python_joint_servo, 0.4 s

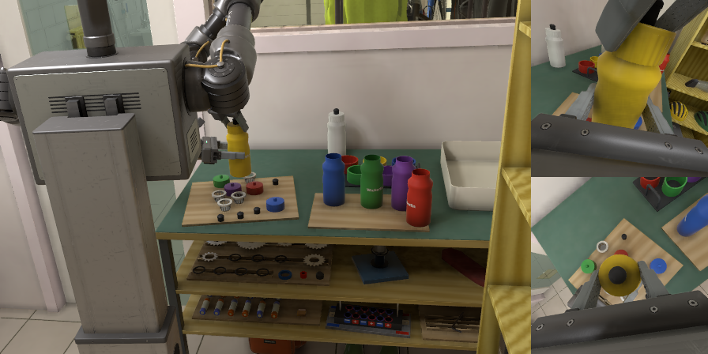R joints 120 8 -131 133 -72 -17 61, 480 -220 271, 45 -29 -85, -53 -85 0, 57. L joints 62 5 -107 85 13 -3 -116, 482 -224 186, 18 -97 -17, -98 -18 -1, 67. Torso joints 926. Base. Camera -1134 -446 830, 91 8 -41, 6 -100 -7
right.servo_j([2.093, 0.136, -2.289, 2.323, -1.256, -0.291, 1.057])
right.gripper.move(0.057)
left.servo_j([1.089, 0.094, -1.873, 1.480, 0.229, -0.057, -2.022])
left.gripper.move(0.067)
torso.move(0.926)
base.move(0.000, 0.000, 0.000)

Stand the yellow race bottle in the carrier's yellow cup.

right.servo_j([2.092, 0.141, -2.288, 2.321, -1.253, -0.293, 1.051])
right.gripper.move(0.048)
left.servo_j([1.088, 0.092, -1.873, 1.477, 0.230, -0.055, -2.023])
left.gripper.move(0.096)
